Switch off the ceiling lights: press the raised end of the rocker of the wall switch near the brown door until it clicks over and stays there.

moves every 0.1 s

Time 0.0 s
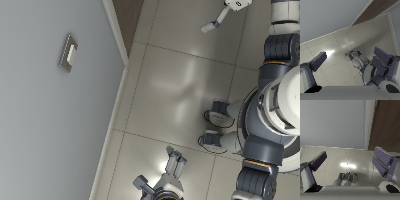C582 R540715346434573485509528596120e607719395 L508715233492590543559469575120e541708167

R500500500500500500460
R494498497501500502460
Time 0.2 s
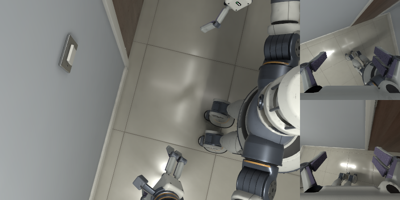C582 R540715346433573485509528596120e607719395 L508715233492590543559469575120e541708167

R486496491502500504460
R475493484504500506500
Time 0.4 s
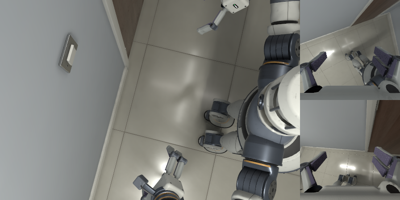C582 R538714344432572486508527596120e605717394 L508715233492590543559470575120e541708167

R467490478504500508500
R461488473505499509460
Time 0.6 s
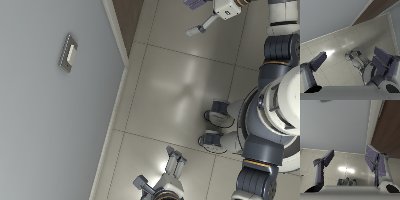C582 R529712339428568489507523597080e600713393 L508715233492590543559470575120e541708167

R459487470505499510460
R458486468505500510460
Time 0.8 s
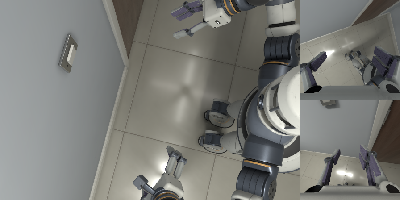C582 R521709333424564491505520598043e594709389 L508715233492590543559470575120e541708167

R458486467504500510460
R458485467505500510465
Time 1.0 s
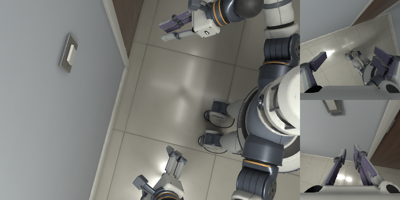C582 R512706326420560493504517599010e587704385 L508715233492590543559470575120e541708167

R458486468505499510500
R458486469505499510500e468488473
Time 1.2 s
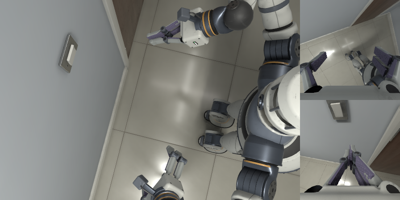C582 R504704319417556495503513599000e580700379 L508715233492590543559470575120e541708167

R457486470504499510500
R455487472504500510500
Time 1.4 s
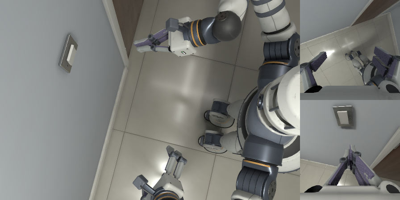C582 R495701314414551496502510599000e574698373 L508715233492590543559470575120e541708167

R453487475505500511500
R454489480505499511500
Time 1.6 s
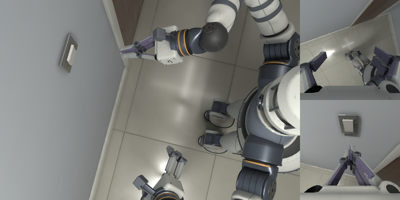C582 R485699309411545498501506600000e568696367 L508715233492590543559470575120e541708167

R456491486505499511500
R462493494504499510500
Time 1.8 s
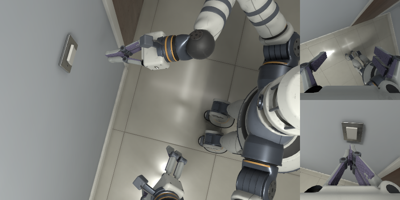C582 R476697306408540499500503600000e564696362 L508715233492590543559470575120e541708167

R471496499503500508500
R482498502502500505500
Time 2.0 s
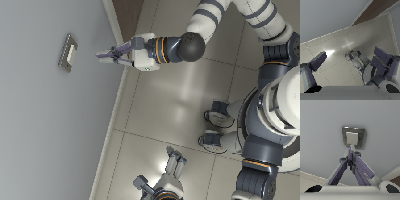C582 R471696306407536500500501600000e561697360 L508715233492590543559470575120e541708167

hold
hold
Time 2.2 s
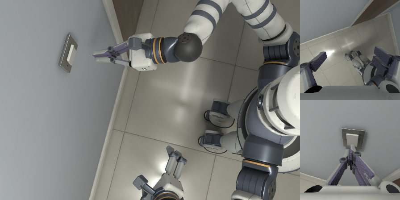C582 R470696306406535500500500600000e561697359 L508715233492590543559470575120e541708167

R500500501500500501500
hold
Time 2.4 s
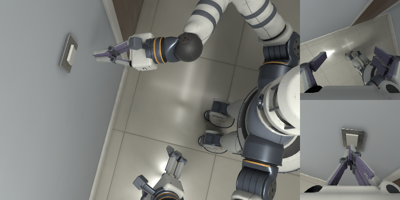C582 R470696306406534500500500600000e561697359 L508715233492590543559470575120e541708167

hold
R492501499
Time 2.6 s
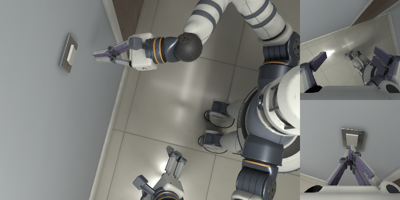C582 R470696307406534500500500600000e561698360 L508715233492590543559469575120e541708167

R485503498
R481504498
